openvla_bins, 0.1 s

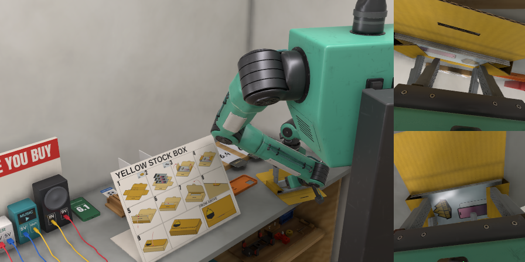R 367 183 1830, 2 92 40, 93 -16 33, 110. L 363 198 1787, -26 23 94, -92 22 -31, 70. Base. Camera 926, -1 -92 -40

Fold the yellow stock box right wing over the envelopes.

128 128 128 128 128 128 255 127 125 125 128 128 128 161 128 128 128
